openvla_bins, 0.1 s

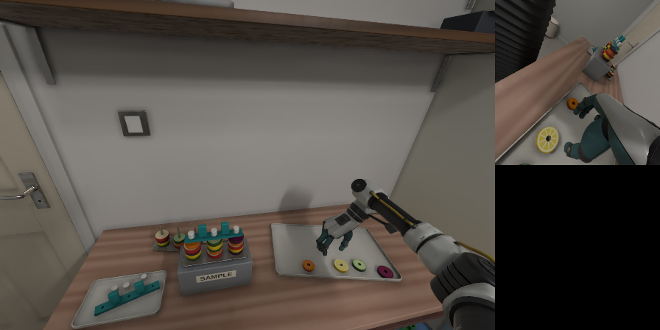R 298 294 682, -4 90 44, -98 5 -19, 54, tips 15 12 124, 24 81 126, 6 81 125, -10 40 66, -21 39 60. Base. Camera 622, 4 -89 -44

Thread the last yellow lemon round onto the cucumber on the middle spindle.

134 132 126 128 124 126 143 128 128 128 128 128 128 128 128 128 128 128 128 128 128 128 128 128 128
